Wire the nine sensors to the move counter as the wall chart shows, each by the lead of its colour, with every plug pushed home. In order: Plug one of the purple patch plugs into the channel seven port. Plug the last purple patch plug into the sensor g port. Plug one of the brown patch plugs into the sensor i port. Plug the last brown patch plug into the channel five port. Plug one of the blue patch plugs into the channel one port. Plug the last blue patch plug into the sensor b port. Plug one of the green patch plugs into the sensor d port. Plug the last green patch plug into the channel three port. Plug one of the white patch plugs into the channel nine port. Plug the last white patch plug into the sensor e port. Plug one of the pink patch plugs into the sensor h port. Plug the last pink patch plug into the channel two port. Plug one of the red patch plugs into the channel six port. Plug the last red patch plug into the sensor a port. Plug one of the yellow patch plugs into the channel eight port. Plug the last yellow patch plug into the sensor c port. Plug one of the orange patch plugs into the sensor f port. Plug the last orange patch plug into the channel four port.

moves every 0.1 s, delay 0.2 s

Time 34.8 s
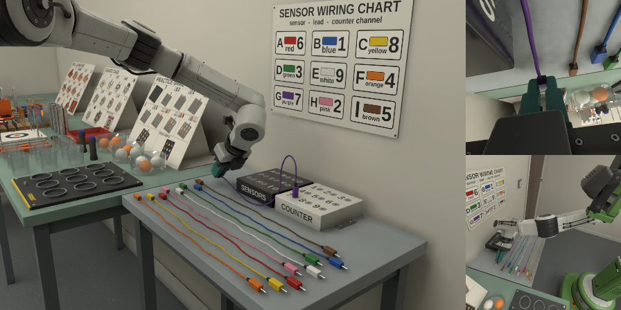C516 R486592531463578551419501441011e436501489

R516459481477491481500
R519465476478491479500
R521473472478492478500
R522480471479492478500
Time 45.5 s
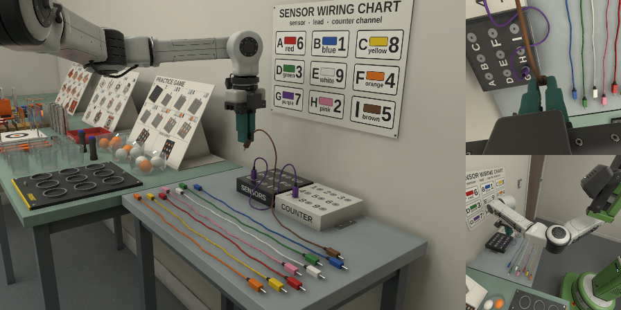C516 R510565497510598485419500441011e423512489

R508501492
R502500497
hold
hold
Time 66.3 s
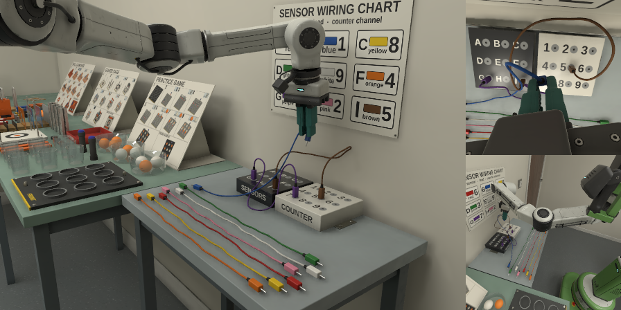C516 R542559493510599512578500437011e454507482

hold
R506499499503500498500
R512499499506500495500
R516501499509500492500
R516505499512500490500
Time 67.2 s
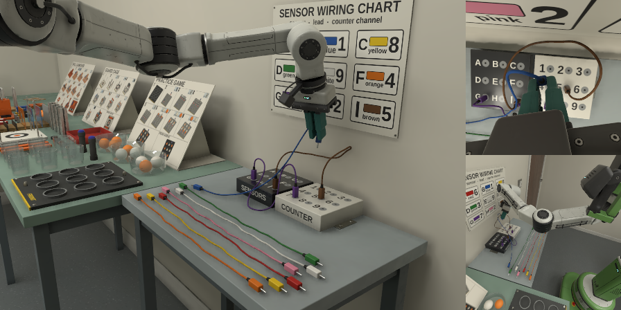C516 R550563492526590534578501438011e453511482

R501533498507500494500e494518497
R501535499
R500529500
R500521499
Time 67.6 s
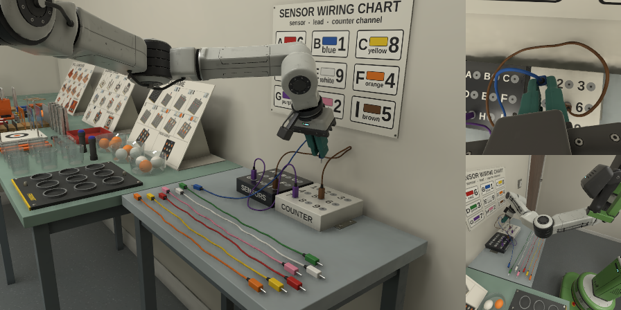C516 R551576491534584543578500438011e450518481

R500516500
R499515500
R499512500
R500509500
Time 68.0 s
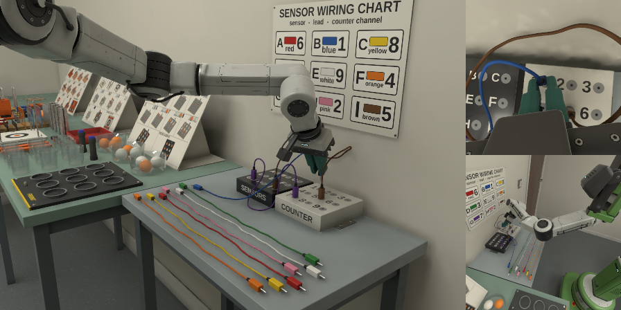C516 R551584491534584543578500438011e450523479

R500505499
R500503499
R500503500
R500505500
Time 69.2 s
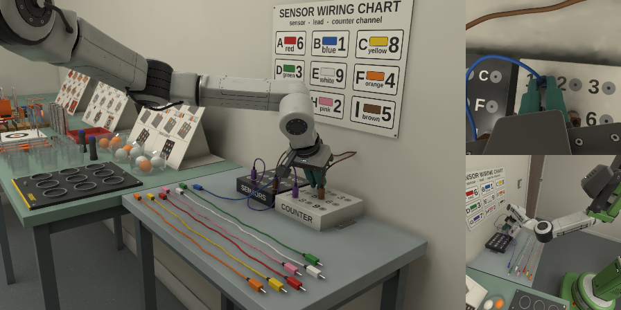C516 R551591491534583543578500438011e451526478

R500498500
hold
hold
R500498500500500500514
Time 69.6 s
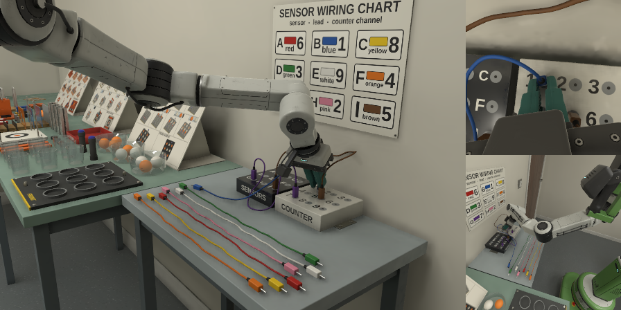C516 R551591491534584543578500438011e451525478

R500498500500500500510
hold
hold
hold
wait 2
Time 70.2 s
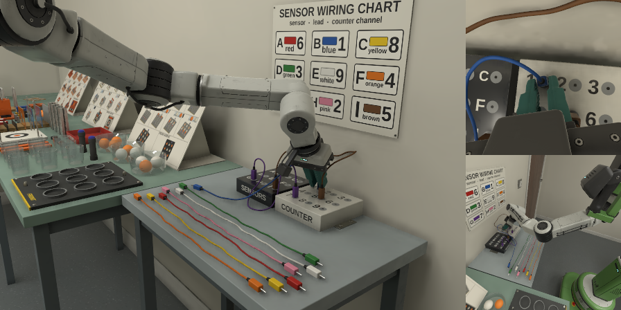C516 R551591491534584543578500438021e451525478

hold
R498495499
R496487497
R490474496500502500500
R482463496500506500500e477482516
R476462499499515500500e465480519
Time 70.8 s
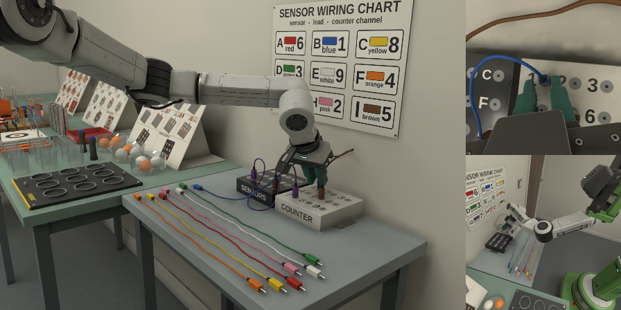C516 R549585490534584542577500437021e448523480

R474469501498526501500e456482518
R473477504498533503500
R469482506498536505500
R466485509497536506500
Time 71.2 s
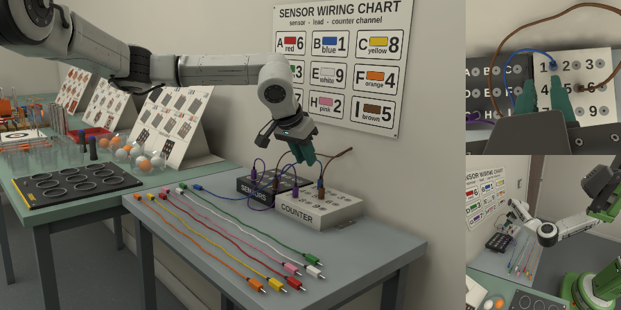C516 R539572490544585528553500415021e431516487

R462488511497535508500
R459492514498534512500
R456496517499533515500
R454500519501531518500e493481504
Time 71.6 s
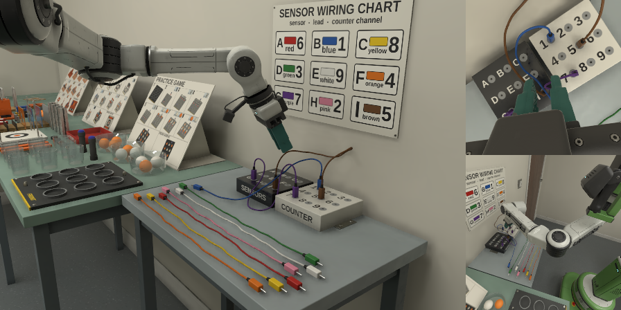C516 R525567494543590505511501401021e417511490

R452504520504529521500e501475505
R452508521507527523500e505477504
R453512522510524525500e508487502
R455516521513520527500e513495501
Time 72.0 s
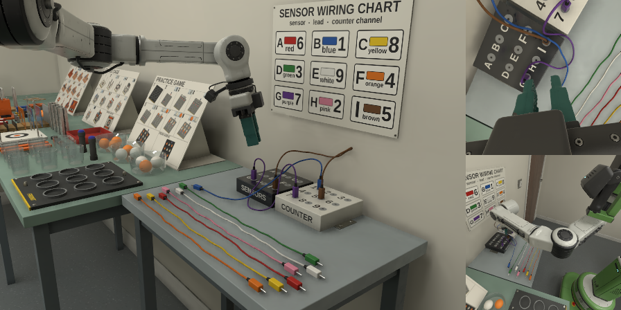C516 R503568503512599496462501407021e415503491

R459518520516517528500e516500500
R463520519519514528500e519503499
R468522517521511528500e526501498
R473523515523508528500e536500497
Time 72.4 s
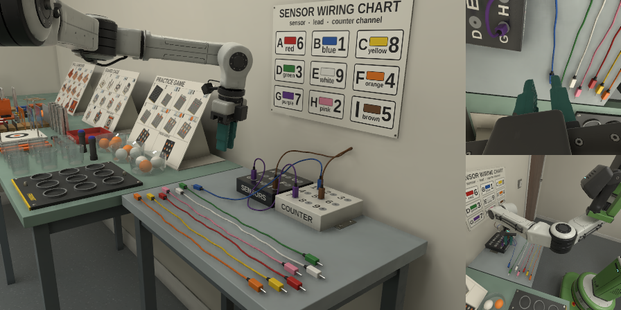C516 R487574511479597515441500419021e420502491

R478523513524505528500e543504494
R483523510522504525500
R487523508519502520500
R491523506513501513500
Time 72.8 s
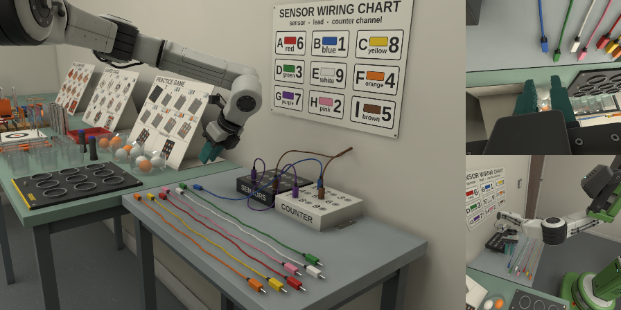C516 R476585518445568549433499426021e436504489

R495520503506500506500
R498514501502500502500
hold
hold
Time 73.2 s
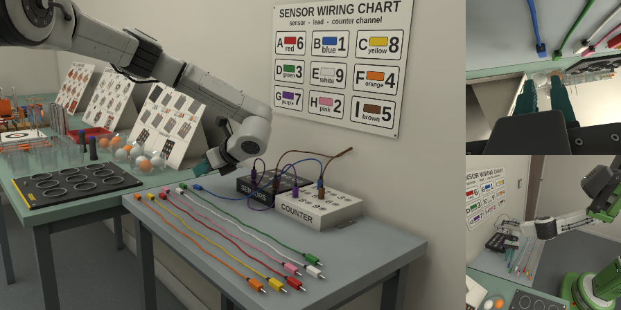C516 R473593519438555556432500426021e443512485

hold
R498506499500500500497
R497512498
R497515498500501500507
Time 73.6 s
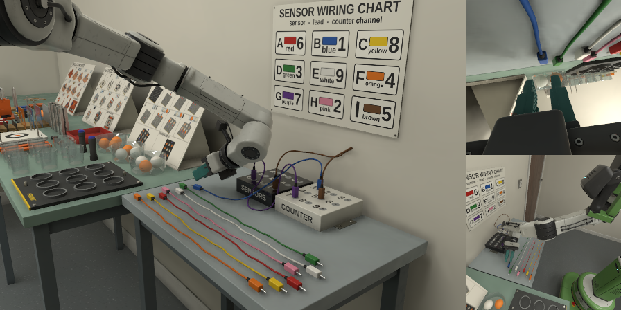C516 R473595519438554557432500426021e443512485

R499513499
R500511500
R500507500
R500503500
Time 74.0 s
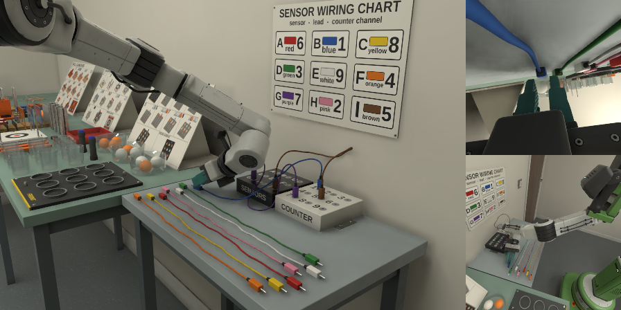C516 R472600519439554557432500427018e444516484

hold
hold
R500500500500500500482
hold
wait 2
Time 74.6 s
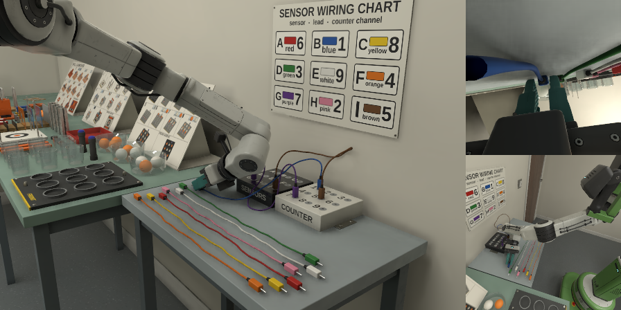C516 R472602519439554557432500427017e444517484

hold
hold
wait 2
R501490499499499499500
R503479499497498496500
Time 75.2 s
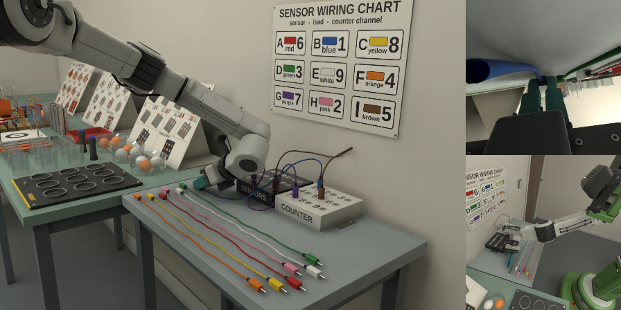C516 R472602519439554557432500427011e444517484

R510464499491496489500e482470513
R519452499485493483500
R531446497482492479500
R541449495481491476500
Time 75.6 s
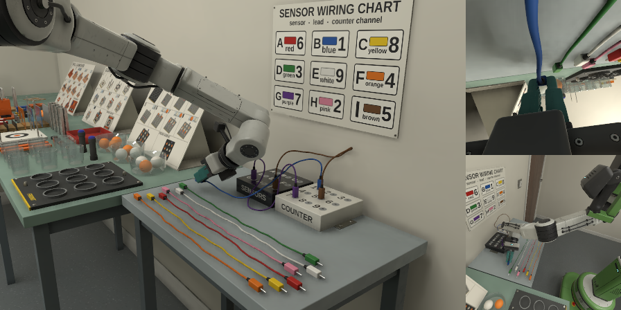C516 R477588518445569546436500423011e437506488

R551453494482491474500
R558458492482491473500
R563465491482490471500e508500498
R564472490483490470500e509506497
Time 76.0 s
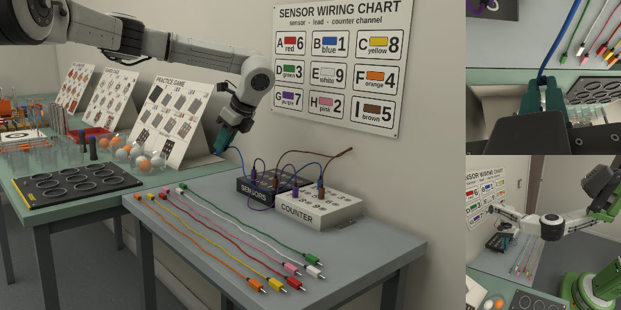C516 R494570516467592522445500416011e434500490

R557481491486491472500e506512497
R546490492488492476500e502516497
R533495495493495485500e505509497
R522499496497498493500
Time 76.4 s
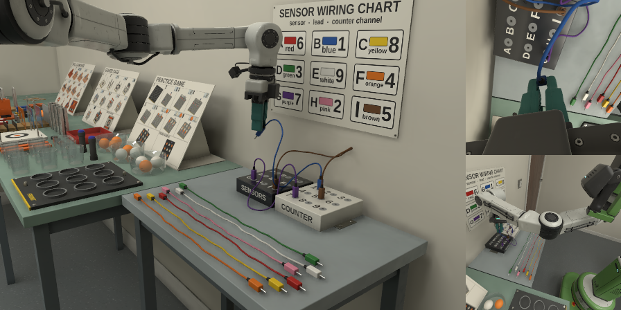C516 R519559512504600498457500410011e437504489

R512500497
R503501499
hold
hold
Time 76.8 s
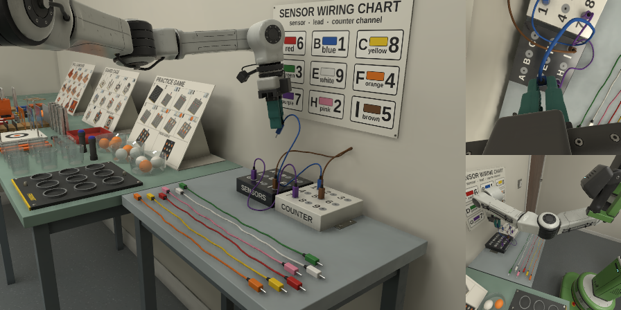C516 R526559511514599493460500408011e440504488

hold
R505499503499500497500
R511499506497500493500
R514501508495500489500
R514505509494500486500
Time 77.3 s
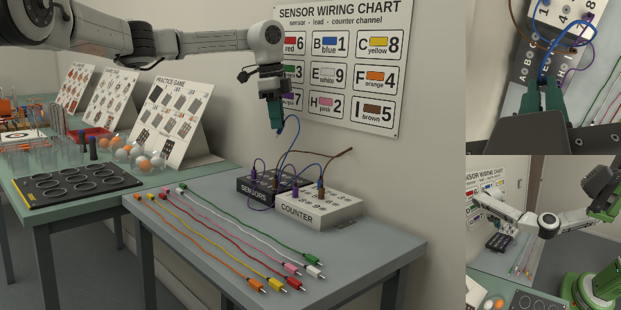C516 R528559512517598492460500408011e441506487

R511510509494500484500
R507516507494500484500
R503523505494499485500
R501528503495499487500
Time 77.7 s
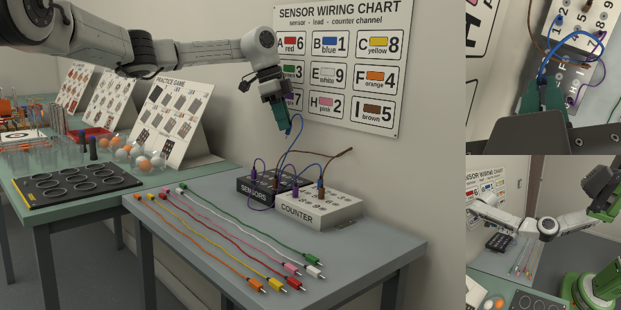C516 R533562515536592484459500409011e438515486

R500533501497500492500
R500535500
R501529500
R500521500
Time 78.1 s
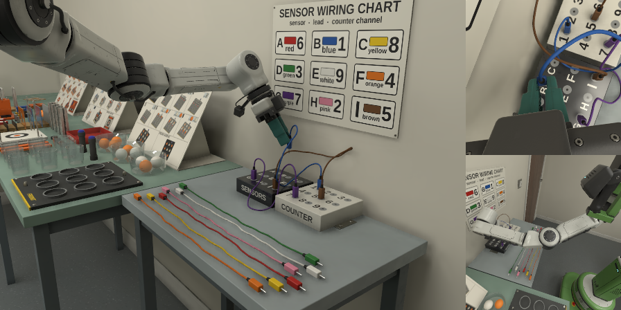C516 R534576517550584478460500408011e437526482

R500516500
R500515500e503502498
R500512499
R500508500
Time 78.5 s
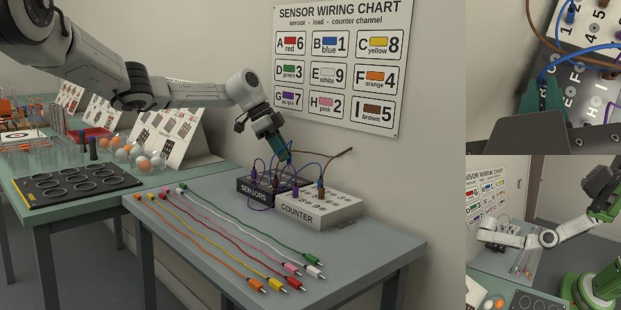C516 R534585517550584478460500408011e438528481

R499506499
R499504500
R500503500
R500505500
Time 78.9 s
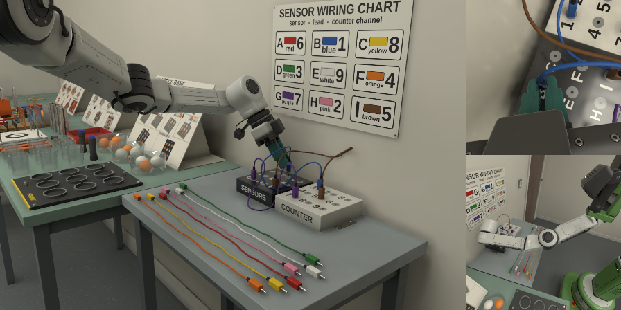C516 R534588517550584478460500408011e439529480

R500507500
R500510500
R500511500
R500511500
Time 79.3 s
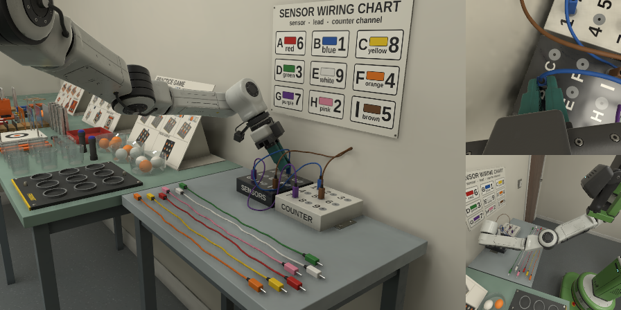C516 R534590516550584478460500409011e440530479

R500510500
hold
R500502500
R500499500
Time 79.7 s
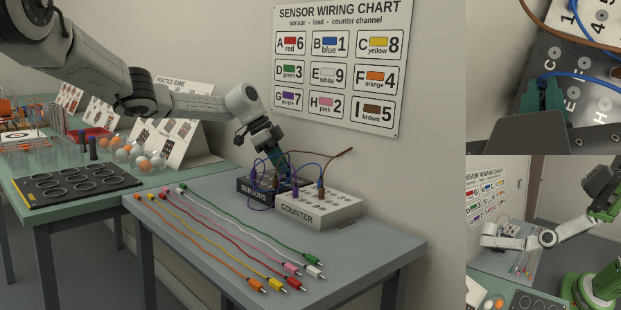C516 R534592517550583478460500409011e440531479

R500498500
hold
hold
R500498500500500500515
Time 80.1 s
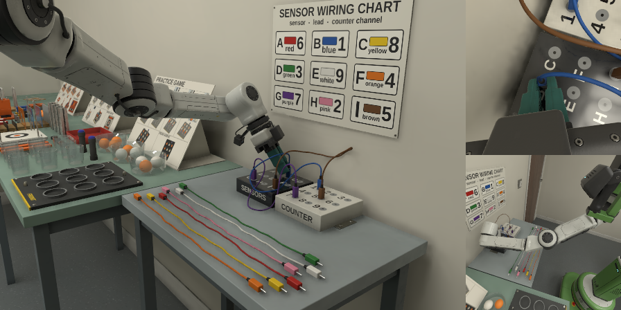C516 R534591516550584478460500408011e440531479

R500498500500500500510
hold
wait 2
R500500500
R499496500
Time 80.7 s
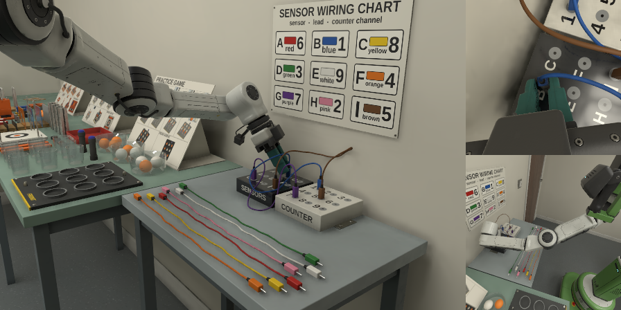C516 R534591517550584478460500408021e440531479

R496488501
R488476503501500502500
R478465505502501505500
R469463505505503511500e478474517
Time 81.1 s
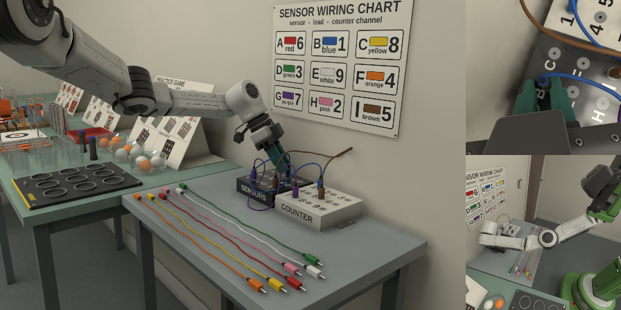C516 R532586517549585479460500408021e437529481

R464470504509506520500e487463517
R459480503513508527500
R455487502515509529500
R450494502516509528500
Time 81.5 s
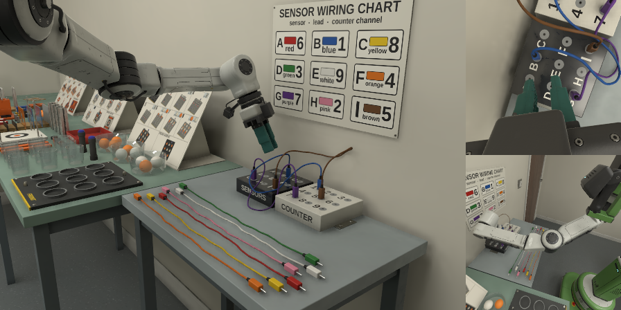C516 R517573519524596488453501412021e430516487

R448498502516509528500
R447504502517509527500e492477506
R446508503518510527500e491478505
R446512503519511526500
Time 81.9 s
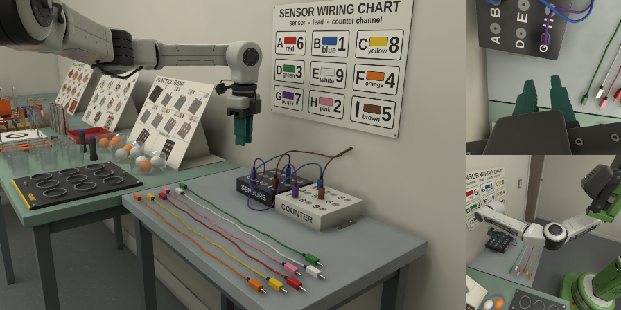C516 R496572520485598511442501419021e426505490

R448515502520511525500
R452519502521512523500e496501500
R458523502522512522500e503509498
R466527501521511519500
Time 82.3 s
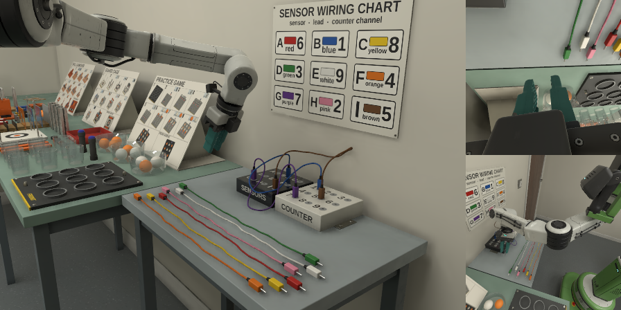C516 R474579521458580543429501430021e422502491

R476530501517510515500
R485528501511507510500
R493522500505503505500
R498513499
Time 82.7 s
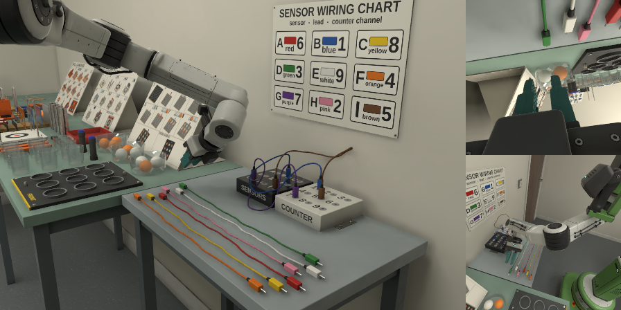C516 R463589522451558565420500439021e425508490

R499506500
R499501500500500500500
hold
hold
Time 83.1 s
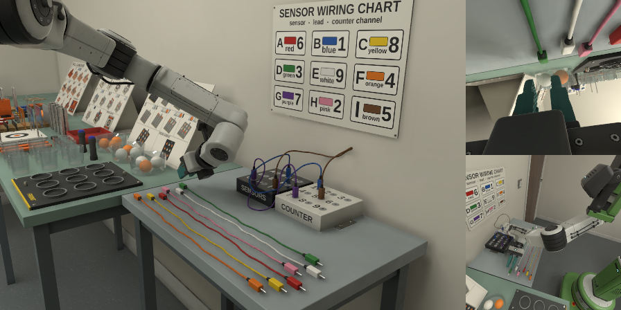C516 R462594522450555567420500441021e426511489

R498506499500500500497
R496512498
R497515498
R499513500500500500507
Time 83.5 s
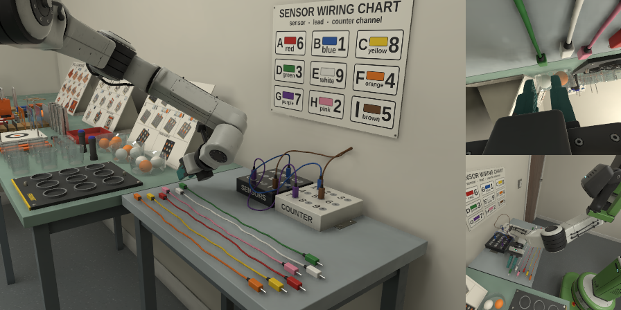C516 R461597521450555567420500441021e426512489

R500511500
R500507500
R500503500
hold
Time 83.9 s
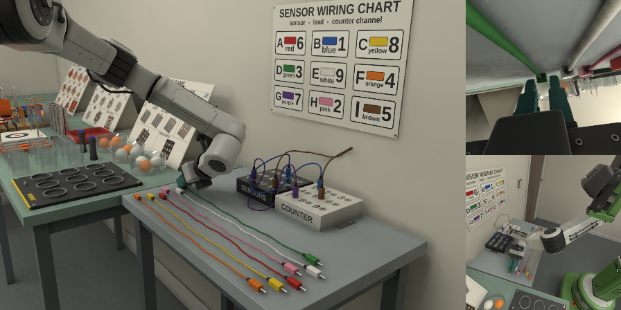C516 R461602522450554567420500440018e427516488

hold
R500499500500500500482
hold
hold
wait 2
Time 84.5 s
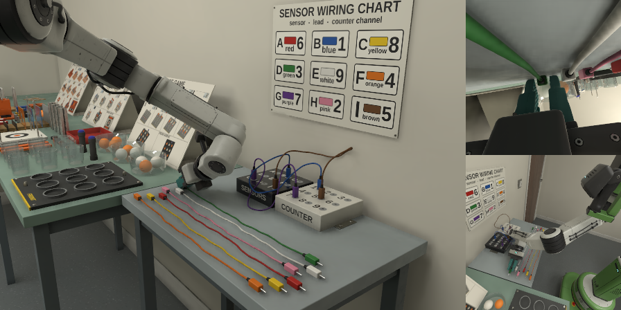C516 R461602522450555567420500440012e427516488

hold
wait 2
R501491499499500499500
R503480499497499497500
R508464500490497492500
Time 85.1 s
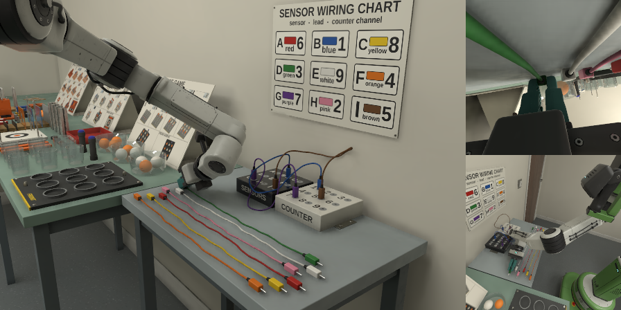C516 R461601522450555567420500440011e427515488

R515453499482495486500e474464510
R527447498478494482500e474470507
R537448496477493480500e481489502
R545452496476492479500e492496500
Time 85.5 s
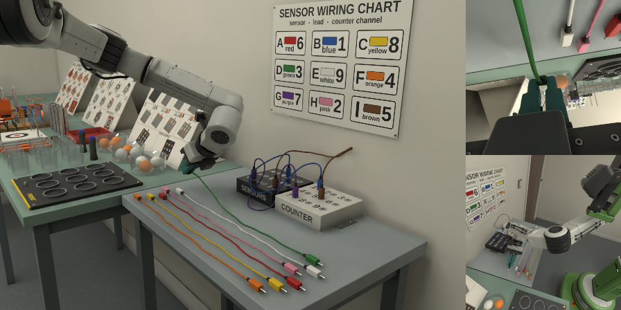C516 R466585521456572553423500437011e417503491

R551458495476492477500e507494501
R557465493476493475500
R558472492477493475500
R552482494479493476500
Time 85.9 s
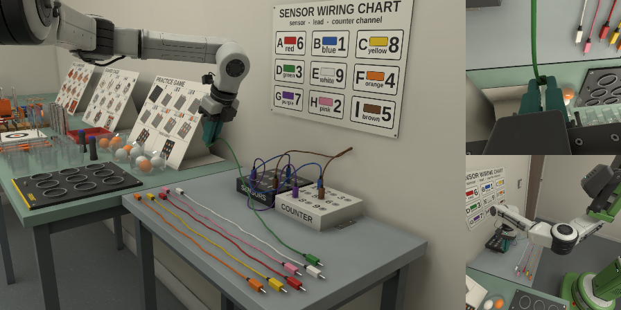C516 R486566519479596520430500428011e418501491

R543490495483494479500
R531496496490496487500
R521499496496498495500
R511500497
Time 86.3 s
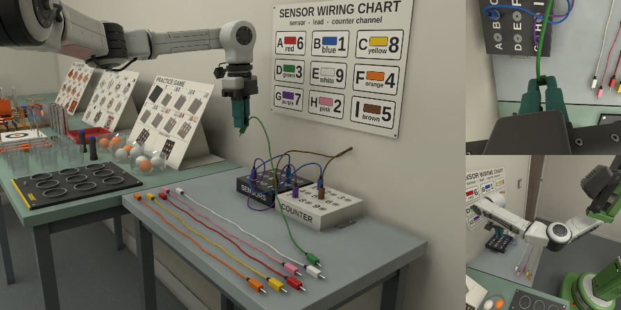C516 R506559517510599492437500422011e425507490

hold
hold
hold
R505499502498500497500
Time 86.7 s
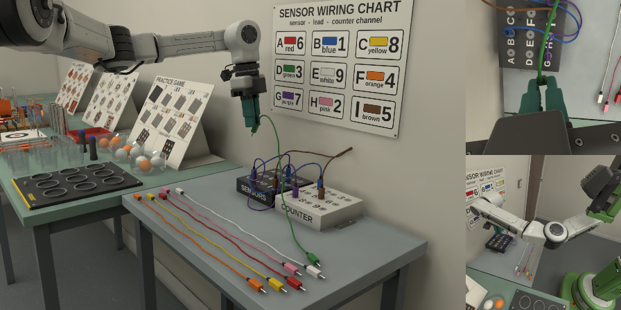C516 R510559516512599490438500422011e427508490

R511499504495500494500
R516502505492500490500
R516505505491500488500
R513510505490500487500
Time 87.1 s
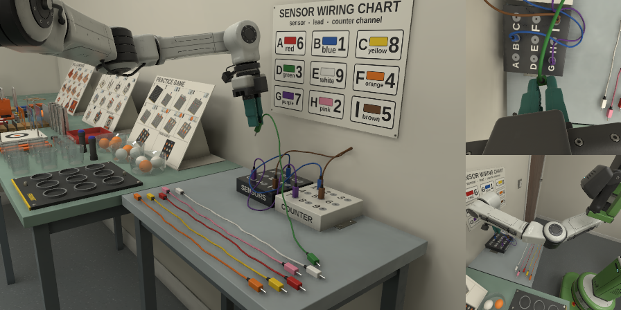C516 R515559517522596482438500422011e430510489

R508515504490500487500
R505523503490500487500e499521493
R502528503492500489500
R501533502495500493500
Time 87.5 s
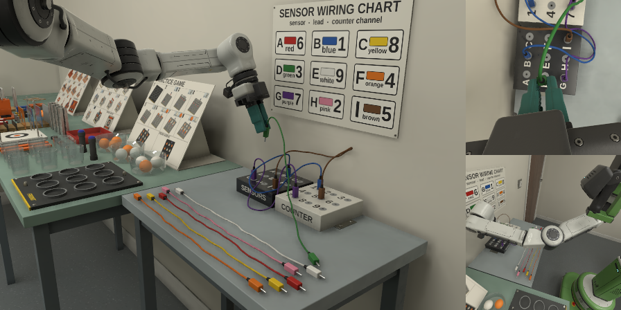C516 R518565519537588470437499422011e431518487

R501535500
R500529500
R500521500
R500516500
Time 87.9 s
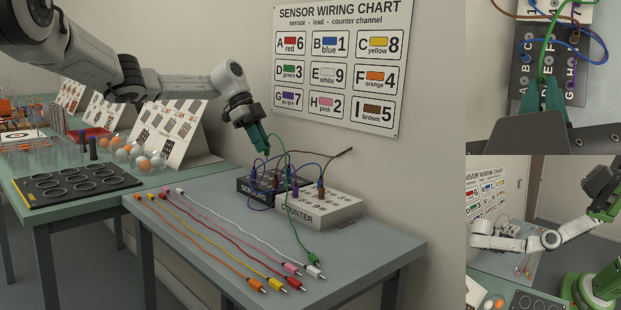C516 R519580519543584465437500422011e433525483

R500515499
R499513500
R500509500
R500505500
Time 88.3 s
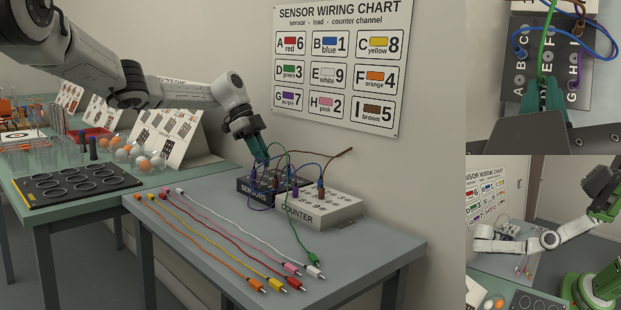C516 R519586519542584466437500422011e435527482

R500503500
R500503500
R500505500
R500507499
